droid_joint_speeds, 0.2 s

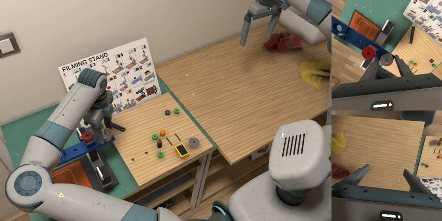R joints 123 40 -108 64 -70 104 -158, 683 -399 348, 0 0 -100, 0 100 0, 128. L joints 114 53 -100 103 106 -96 -83, 573 329 231, 0 0 -100, 73 -68 0, 60. Torso joints 621. Camera -92 431 1123, 57 -30 -76, -44 -90 2

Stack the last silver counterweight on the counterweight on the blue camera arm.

[0.00, 0.00, 0.00, 0.00, 0.00, 0.00, 0.00, 0.00, 0.20, -0.11, 0.15, -0.19, 0.20, -0.29, -0.01, 0.53, 0.000]
